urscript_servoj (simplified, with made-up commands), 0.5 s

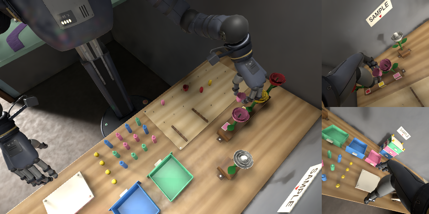R joints 43 82 -63 133 -141 59 -117, 430 -310 214, 0 0 -100, 100 0 0, 96, tips 15 -12 123, 21 106 124, 4 106 125, -13 107 122, -28 104 102. L joints 33 35 -14 96 28 -85 22, 610 340 234, 0 -1 -100, -99 -14 0, 22, tips 15 -29 125, 24 -65 126, 6 -66 125, -10 -42 56, -22 -42 51. Torso joints 820. Base. Camera 772 -32 742, -48 21 -85, 54 84 -10
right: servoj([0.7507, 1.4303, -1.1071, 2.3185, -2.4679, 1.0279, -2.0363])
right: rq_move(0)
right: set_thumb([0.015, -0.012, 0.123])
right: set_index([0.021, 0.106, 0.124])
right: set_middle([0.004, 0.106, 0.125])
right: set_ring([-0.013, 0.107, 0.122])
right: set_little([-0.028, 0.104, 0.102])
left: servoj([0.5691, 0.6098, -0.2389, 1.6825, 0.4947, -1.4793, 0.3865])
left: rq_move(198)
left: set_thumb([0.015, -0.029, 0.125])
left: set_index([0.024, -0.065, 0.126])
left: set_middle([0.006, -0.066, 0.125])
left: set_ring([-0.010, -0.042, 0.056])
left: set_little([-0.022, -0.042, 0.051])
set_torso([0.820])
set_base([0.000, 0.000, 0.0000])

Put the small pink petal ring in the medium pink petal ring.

right: servoj([0.7507, 1.4301, -1.1072, 2.3168, -2.4670, 1.0267, -2.0375])
left: servoj([0.6168, 0.5688, -0.2721, 1.6278, 0.4481, -1.4792, 0.4120])
left: rq_move(237)
left: set_thumb([0.016, -0.041, 0.122])
left: set_index([0.023, -0.057, 0.124])
left: set_middle([0.006, -0.062, 0.124])
left: set_ring([-0.010, -0.043, 0.055])
set_base([0.000, 0.000, -0.0002])
